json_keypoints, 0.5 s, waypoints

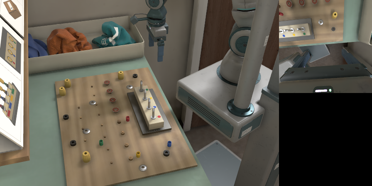R 337 188 161, -1 0 -100, 93 -37 -1, 110. Base. Camera -543 916 867, 63 -46 -63, -59 -81 0
{"arm": {"points": [338.1, 188.3, 280.6, 276.5, 211.7, 161.1, 397.5, 164.2, 160.1]}, "base": [0.0, 0.0, 0.000]}

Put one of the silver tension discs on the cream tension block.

{"arm": {"points": [342.9, 208.5, 262.4, 302.3, 223.6, 142.8, 381.4, 192.9, 142.1]}, "base": [0.1, 0.0, 0.000]}
